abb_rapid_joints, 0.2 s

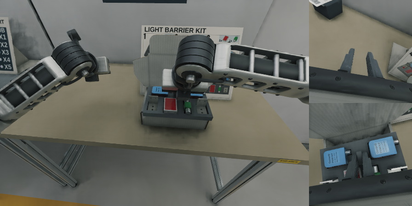R joints 89 19 -83 110 -125 93 83, 477 -6 129, 59 5 -81, 8 -100 0, 11. L joints 48 51 -38 120 -157 93 60, 535 305 148, 77 28 -58, 34 -94 0, 30. Torso joints 364. Base. Head 10 42. Camera 123 14 393, 73 13 -67, 17 -98 0
T_ROB_R: MoveAbsJ [88.5,19.2,-82.6,109.9,-125.1,93.2,82.9], vmax, fine, tool0;
T_ROB_R: g_MoveTo 11.4;
T_ROB_L: MoveAbsJ [47.9,51.4,-38.3,120.4,-156.8,92.7,60.2], vmax, fine, tool0;
T_ROB_L: g_MoveTo 29.8;
Set_torso [363.6];
Set_base [0.0,0.0,0.0];
Set_head [10.0,42.0];

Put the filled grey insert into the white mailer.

T_ROB_R: MoveAbsJ [88.4,19.1,-82.6,108.6,-125.2,92.6,82.0], vmax, fine, tool0;
T_ROB_R: g_MoveTo 0.0;
